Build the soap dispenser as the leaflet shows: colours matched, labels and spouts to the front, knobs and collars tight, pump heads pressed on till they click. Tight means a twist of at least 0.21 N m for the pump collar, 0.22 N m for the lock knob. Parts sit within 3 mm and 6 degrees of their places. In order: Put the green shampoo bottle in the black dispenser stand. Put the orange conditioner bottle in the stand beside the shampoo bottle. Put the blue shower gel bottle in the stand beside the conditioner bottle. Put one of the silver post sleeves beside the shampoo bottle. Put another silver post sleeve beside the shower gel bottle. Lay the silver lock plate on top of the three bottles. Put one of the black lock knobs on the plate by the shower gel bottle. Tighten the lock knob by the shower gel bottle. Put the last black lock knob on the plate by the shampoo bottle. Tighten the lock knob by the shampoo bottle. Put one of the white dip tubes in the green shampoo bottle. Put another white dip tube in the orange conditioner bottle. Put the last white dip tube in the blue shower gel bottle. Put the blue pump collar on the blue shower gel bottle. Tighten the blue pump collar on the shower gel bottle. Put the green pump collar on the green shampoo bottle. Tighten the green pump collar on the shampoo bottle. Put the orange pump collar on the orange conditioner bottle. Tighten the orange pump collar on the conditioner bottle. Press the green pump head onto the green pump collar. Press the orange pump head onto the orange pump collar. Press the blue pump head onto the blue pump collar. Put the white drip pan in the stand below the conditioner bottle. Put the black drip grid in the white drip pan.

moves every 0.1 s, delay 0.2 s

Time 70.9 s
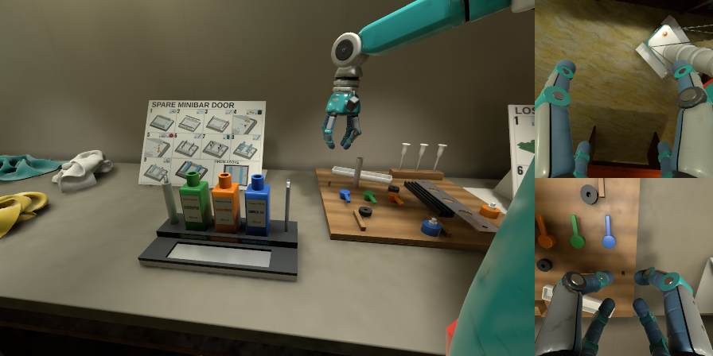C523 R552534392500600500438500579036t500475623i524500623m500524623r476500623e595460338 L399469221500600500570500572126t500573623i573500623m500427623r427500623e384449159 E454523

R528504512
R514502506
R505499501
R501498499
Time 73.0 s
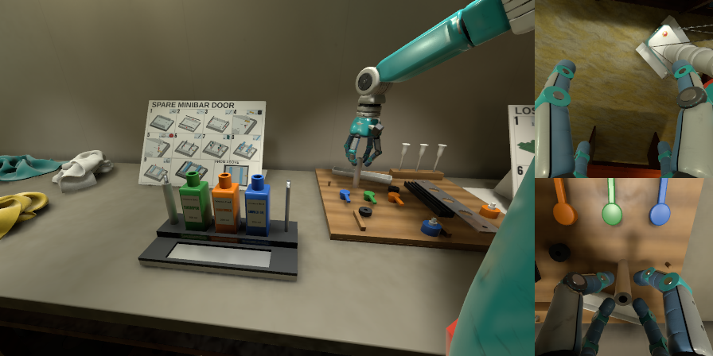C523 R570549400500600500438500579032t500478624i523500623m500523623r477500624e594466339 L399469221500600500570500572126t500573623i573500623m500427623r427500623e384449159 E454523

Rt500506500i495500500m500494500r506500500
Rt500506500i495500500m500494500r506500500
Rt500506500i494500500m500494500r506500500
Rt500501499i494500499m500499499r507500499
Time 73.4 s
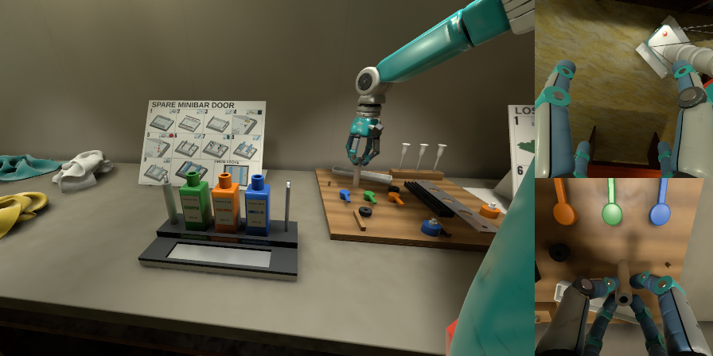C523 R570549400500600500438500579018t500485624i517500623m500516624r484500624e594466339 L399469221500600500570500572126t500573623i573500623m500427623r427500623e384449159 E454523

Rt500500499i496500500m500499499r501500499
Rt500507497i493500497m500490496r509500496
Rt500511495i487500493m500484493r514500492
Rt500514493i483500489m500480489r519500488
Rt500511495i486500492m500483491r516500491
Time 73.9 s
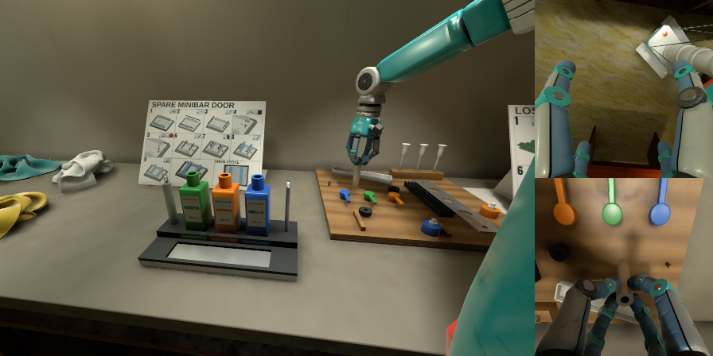C523 R570549400500600500438500579016t500486624i514500624m500516624r486500624e595466339 L399469221500600500570500572126t500573623i573500623m500427623r427500623e384449159 E454523

R501496500t500510495
R501485500i485500492
R498474497m500482491
R486473485
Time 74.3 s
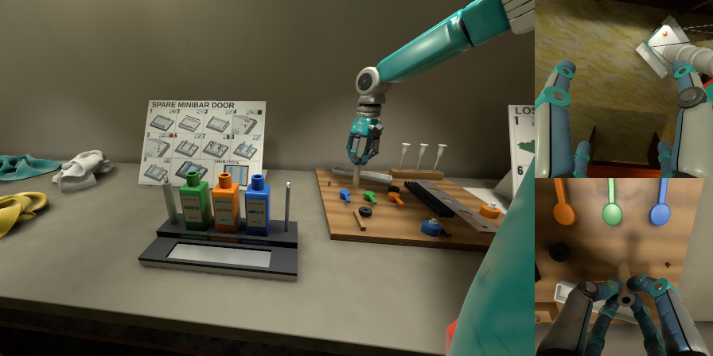C523 R570549400500600500438500579012t500489623i514500623m500514624r488500623e595466339 L399469221500600500570500572126t500573623i573500623m500427623r427500623e384449159 E454523

R474476473
R467478467t500511494i484500491m500481489r516500491
R465480464
R463480463i483501490
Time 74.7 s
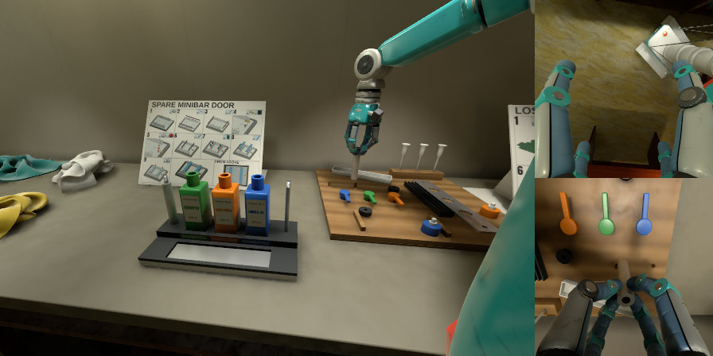C523 R564539394500600500438500579012t500489623i514500623m500514624r488500623e598460336 L399469221500600500570500572126t500573623i573500623m500427623r427500623e384449159 E454523

R463481463r517501491
R463481463
R463481463
R463480463
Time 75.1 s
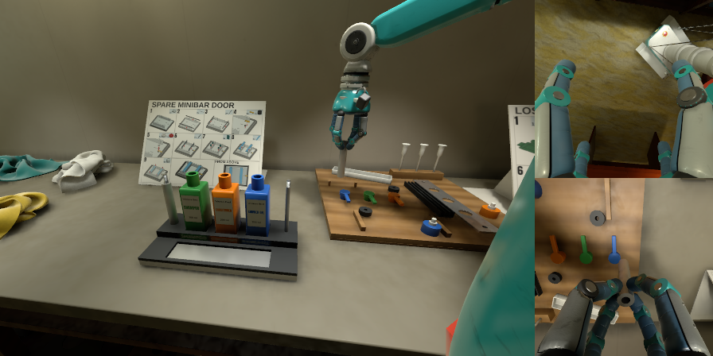C523 R548531378500600500438500579012t500489623i513500623m500514624r488500623e600455333 L399469221500600500570500572126t500573623i573500623m500427623r427500623e384449159 E454523

R463480463
R463481463
R464481463e481499511
R465481464
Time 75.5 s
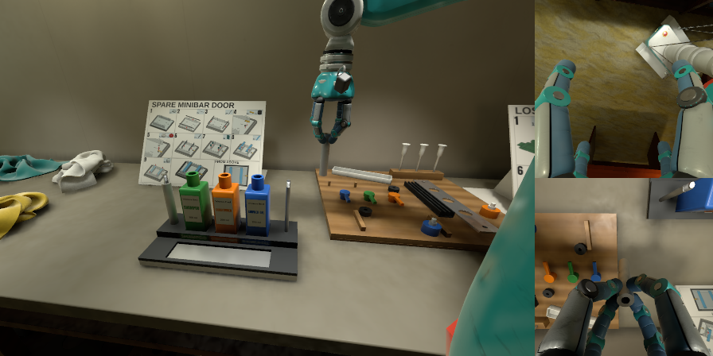C523 R531523362500600500438500579012t500489623i513500623m500514624r488500624e597455335 L399469221500600500570500572126t500573623i573500623m500427623r427500623e384449159 E454523

R467482466
R473486473500500500500
R481490481
R491493490
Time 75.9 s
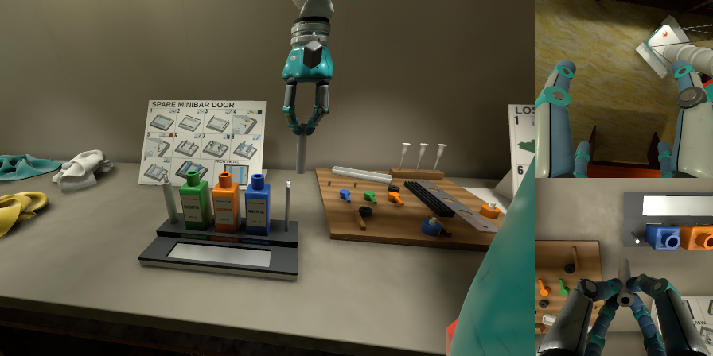C523 R516515347500600500438500579012t500489623i513500623m500514624r488500624e588455340 L399468221500600500570500572126t500573623i573500623m500427623r427500623e384449159 E454523

Ri484501491m500481489r517501490
R501498499i484501491r517501490
Ri484501491r517501490
R500499499i484501491r517501490
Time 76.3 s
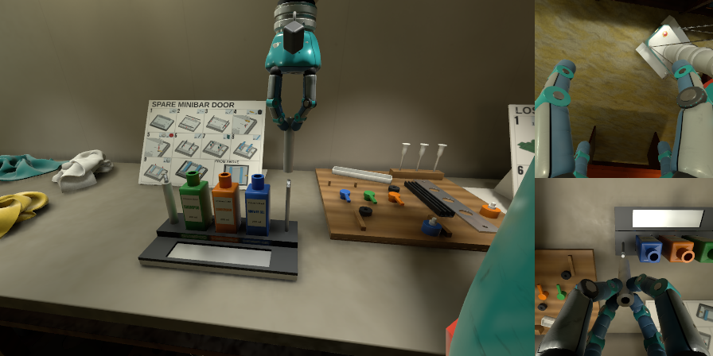C523 R510513342500600500438500579012t500489623i513500623m500514624r488500624e583455342 L399468221500600500570500572126t500573623i573500623m500427623r427500623e384449159 E454523

R500499497i484501491r517501490
R501500495i484501491r517501490
R501500494i484501491r517502490
R501501496i484502491r517502491
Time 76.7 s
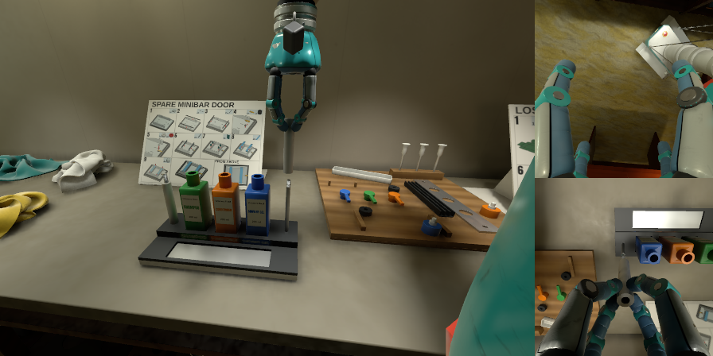C523 R510513341500600500438500579012t500489623i513500623m500514624r488500623e583455343 L399468221500600500570500572126t500573623i573500623m500427623r427500623e384449159 E454523

R500502498i484502491r517502491
R500503499i484502491r517502491
R501504499i484502491r517502490
R501504499i484502491r517502490
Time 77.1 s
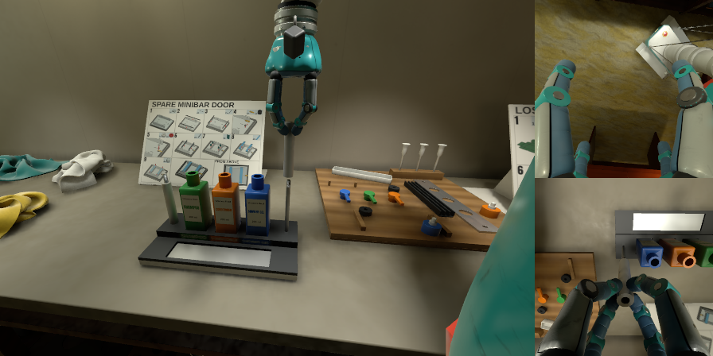C523 R510515340500600500438500579012t500489623i513500623m500514624r488500624e583456343 L399468221500600500570500572126t500573623i573500623m500427623r427500623e384449159 E454523

R500504500i484502491r517502490
R500504500i484502491r517502490
R501503500i484502491r517502490
R501503499i484502491r517502490
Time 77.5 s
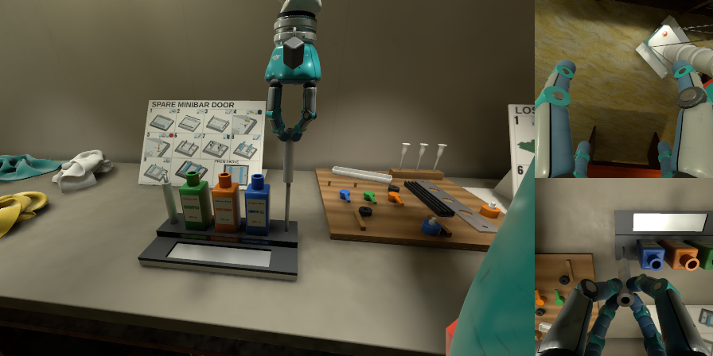C523 R510517340500600500438500579012t500489623i513500623m500514624r488500624e582457343 L399468221500600500570500572126t500573623i573500623m500427623r427500623e384449159 E454523

Ri484502491r517502490
Ri484502491r517502491
Ri484502491r517502491
Ri484502491r517502490
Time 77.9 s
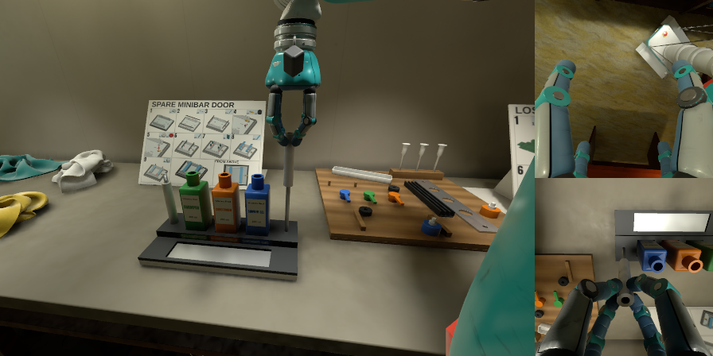C523 R510519340500600500438500579012t500489623i513500623m500514624r488500624e582457343 L399468221500600500570500572126t500573623i573500623m500427623r427500623e384449159 E454523

R500501500i484502491r517502490
R500512500i484502491r517502490
R500525499i484502491r517502490
R501535499i483502491r517502491
R501538499i483502491r517502491
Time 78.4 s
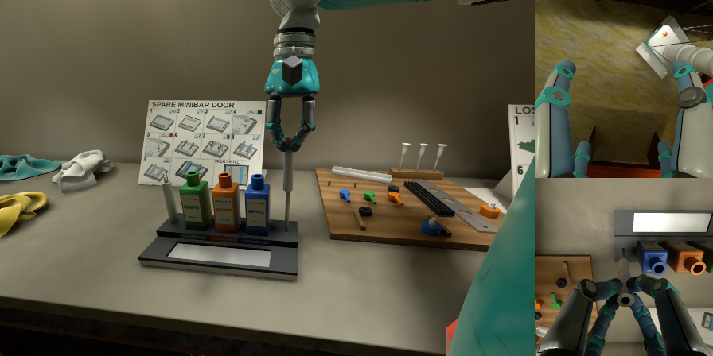C523 R510521340500600500438500579012t500489623i513500623m500514624r488500623e582458343 L399468221500600500570500572126t500573623i573500623m500427623r427500623e384449159 E454523

R500536499i483502491r517502491
R500531500i483502490r517502490
R500522500i484502491r517502490
R499514500i484502491r517502490
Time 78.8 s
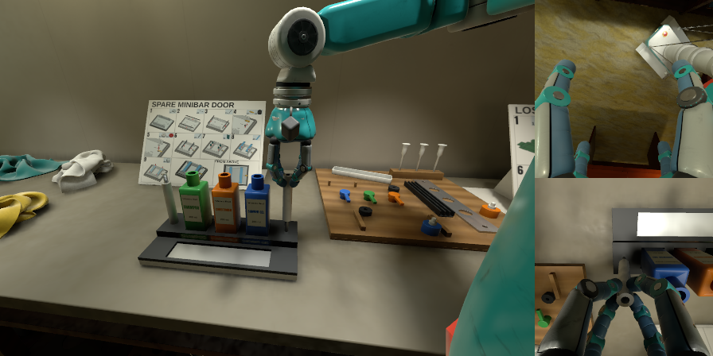C523 R510538339500600500438500579012t500488623i513500623m500514624r488500624e580465345 L399468221500600500570500572126t500573623i573500623m500427623r427500623e384449159 E454523

Ri484502491r517502490
R500500500i484502491r517502490
Ri484502491r517502490
Ri484502491r517502490
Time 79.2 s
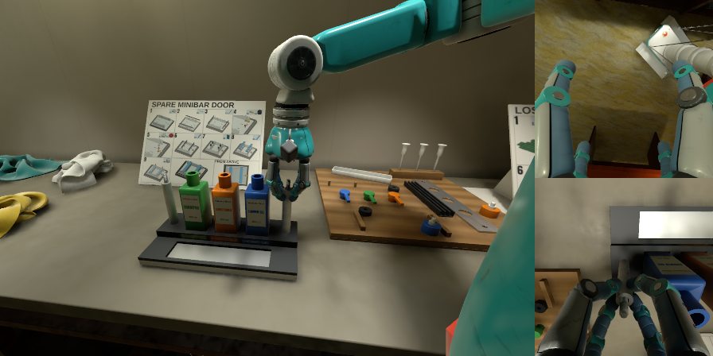C523 R510545339500600500438500579012t500488623i513500623m500513623r488500624e579469346 L399468221500600500570500572126t500573623i573500623m500427623r427500623e384449159 E454523

Ri484502491r517502490
Ri484502491r517502490
Ri484502491m500482490r517502490
Ri484502491r517502490
Rt500509495i488502493m500486493r513502493
Rt500503499i496501498m500495498r505501498
Rt500499500i501500500m500501500r499500500
Rt500498500i502500500m500502500r498500500
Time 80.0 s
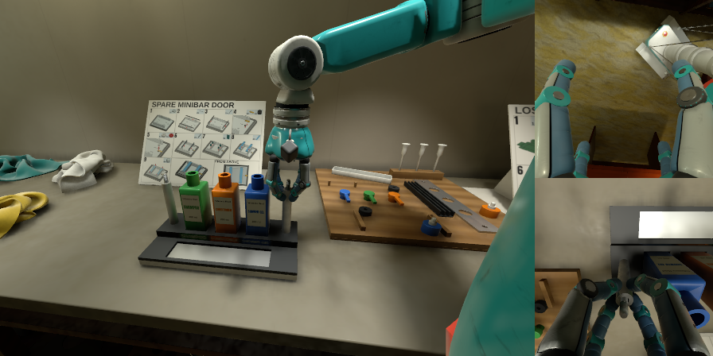C523 R510545339500600500438500579012t500488623i513500623m500513623r488500623e579469346 L399468221500600500570500572126t500573623i573500623m500427623r427500623e384449159 E454523

Rt500497500i503500500m500503500r497500500
Rt500496500i504500500m500504500r496500500
Rt500491499i509500500m500508500r492500500
Rt500493499i506500500m500506500
hold
Rt500499500m500502500
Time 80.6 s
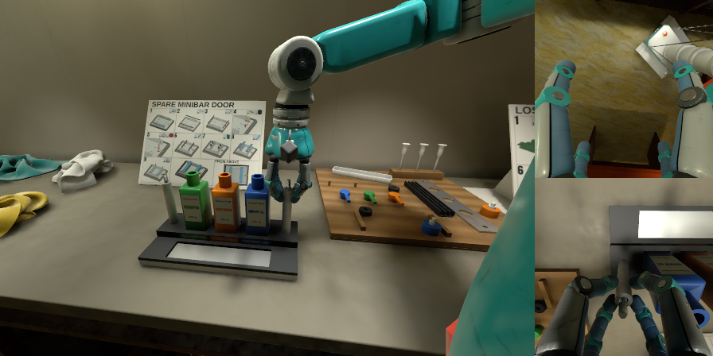C523 R510545339500600500438500579021t500483624i517500623m500517623r483500624e579469346 L399468221500600500570500572126t500573623i573500623m500427623r427500623e384449159 E454523

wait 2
Rr500500499
R500495499
R501491499
R501485500
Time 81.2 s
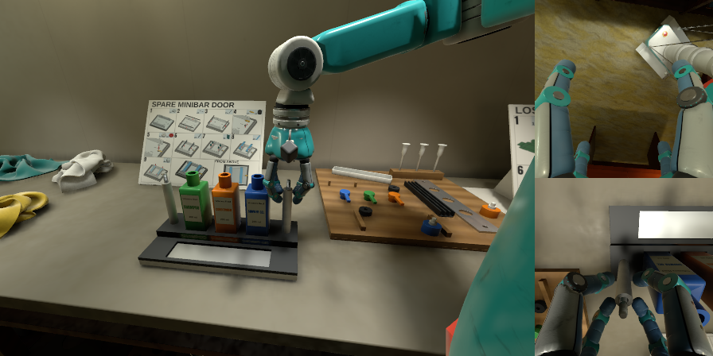C523 R510545339500600500438500579032t500477623i522500623m500522623r477500624e579469346 L399468221500600500570500572126t500573623i573500623m500427623r427500623e384449159 E454523

R501480500
R500474499
R500471499
R500473500
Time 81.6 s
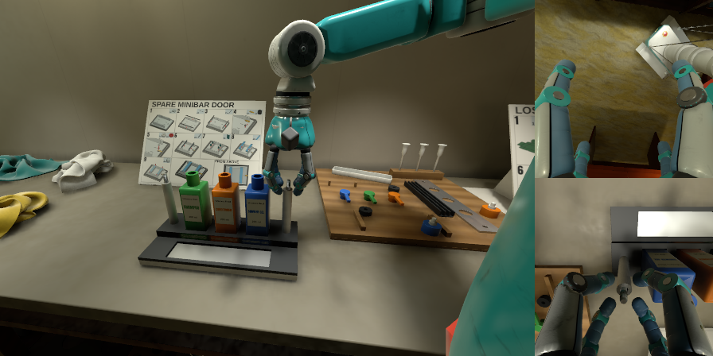C523 R510540339500600500438500579032t500477623i522500623m500523623r478500623e580466345 L399468221500600500570500572126t500573623i573500623m500427623r427500623e384449159 E454523

R501478499
R501486499
hold
hold
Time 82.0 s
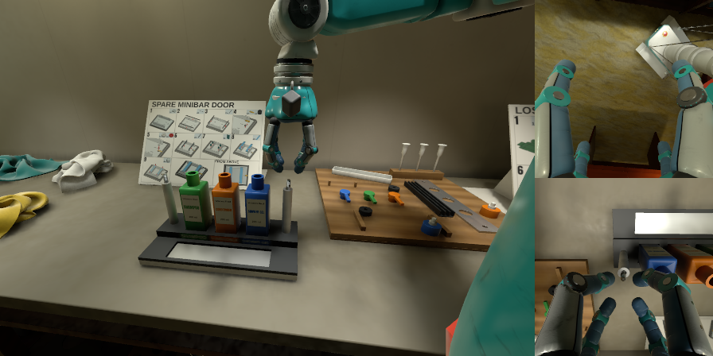C523 R510529339500600500438500579032t500477623i522500623m500523623r478500623e581462344 L399468221500600500570500572126t500573623i573500623m500427623r427500623e384449159 E454523

hold
Rt500498501i504500502m500503501r496500502
Rt500486504i515500504m500514504r483500504
Rt500469504i549500500m500532504r451500500
Rt500460500i557500492m500543499r443500492
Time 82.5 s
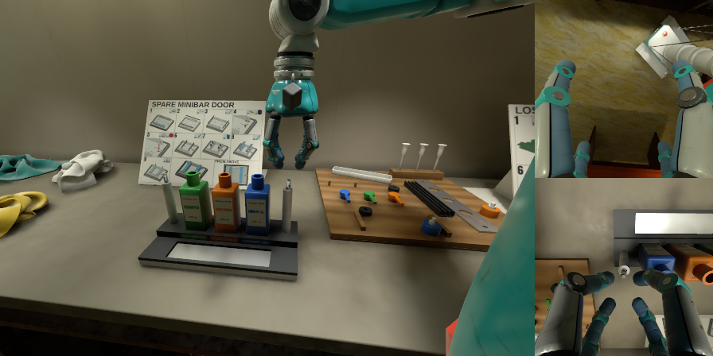C523 R510528339500600500438500579035t500476624i524500624m500524624r475500624e582462344 L399468221500600500570500572126t500573623i573500623m500427623r427500623e384449159 E454523

Rt500466496i549500487m500537496r452500487
Ri533500483
Rt500490497r487500492
Rt500496499i510500492r489500492
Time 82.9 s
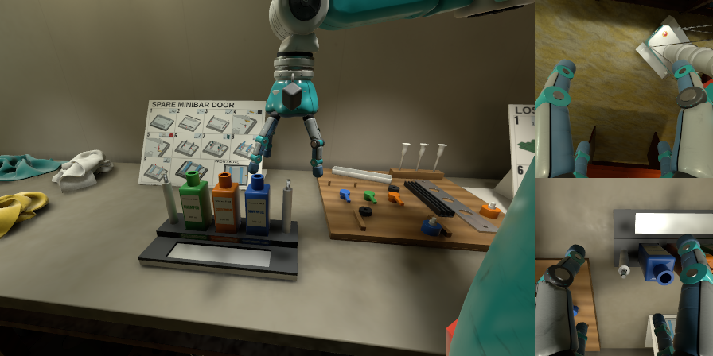C523 R510528339500600500438500579120t500433625i582500619m500567625r418500619e582462344 L399468221500600500570500572126t500573623i573500623m500427623r427500623e384449159 E454523

Ri505500496
Rr494500495
R507500502500498500500t500510500m500492500
R518503506500496500500t500512500m500488500
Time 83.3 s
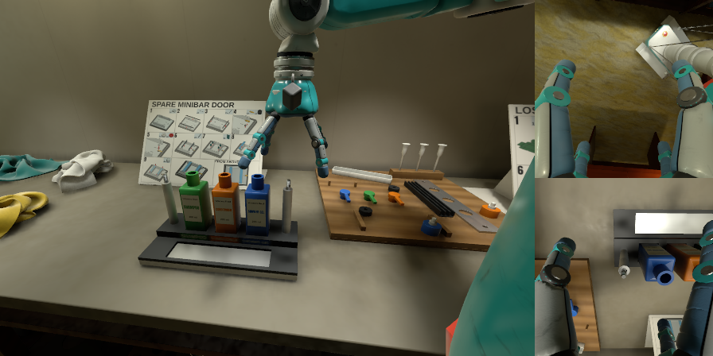C523 R510528339500600500438500579126t500427623i596500609m500572623r406500610e582462344 L399468221500600500570500572126t500573623i573500623m500427623r427500623e384449159 E454523

R532506510500494500500t500511499
R544509513500492500500t500508499m500490499
R550511515500491500500t500507500m500490499
R552511516500490500500t500506500m500489499
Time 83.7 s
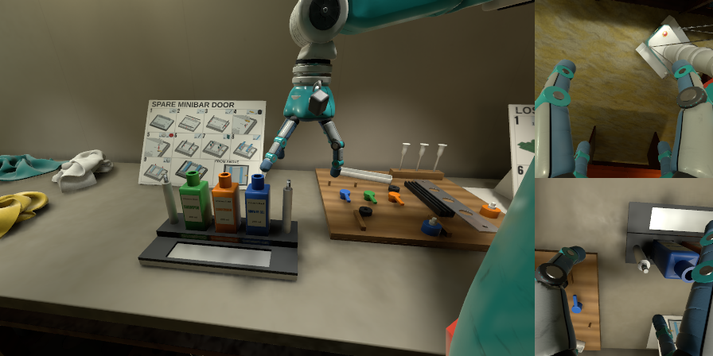C523 R518530342500600500434500575110t500439623i596500609m500562624r404500609e589460341 L399468221500600500570500572126t500573623i573500623m500427623r427500623e384449159 E454523

R553511517500489500500t500505500m500488500
R553511517500489500500t500506500m500487500
R553511517501490500500t500507500m500487500
R553511517501490500500t500508500m500489500
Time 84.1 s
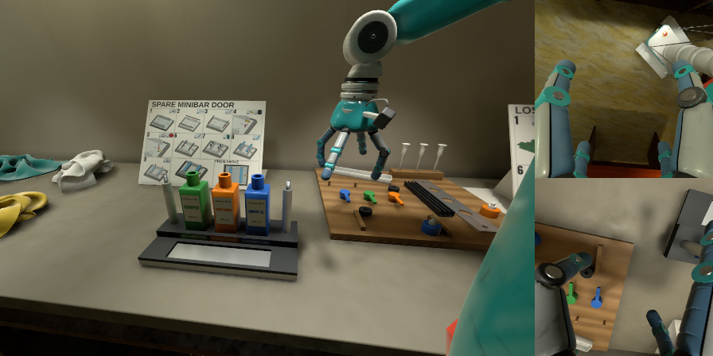C523 R543536350500600500422500563087t500447623i596500609m500548623r404500608e604453329 L399468221500600500570500572126t500573623i573500623m500427623r427500623e384449159 E454523

R553511517500490500500t500508500m500495500
R552512517500489499500t500507500m500496500
R552512517500489499500t500504500m500499500
R552511517500490500500t500504500i499500501m500492499r501500501e506498492
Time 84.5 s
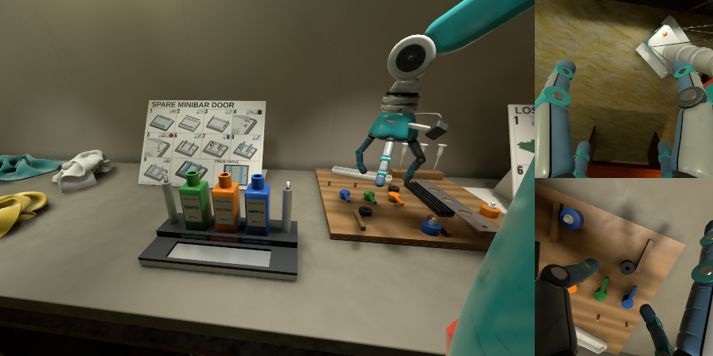C523 R566542357499600500414499551066t500457623i596500609m500536623r404500608e610446320 L399468221500600500570500572126t500573623i573500623m500427623r427500623e384449159 E454523

R553511517500490500500i501500500m500499500r499500500e505502496
R553511517500489500500t500505500
R552512517500489500500t500503500m500498500
R552512517501489500500t500507498i498500502m500490497r503500502
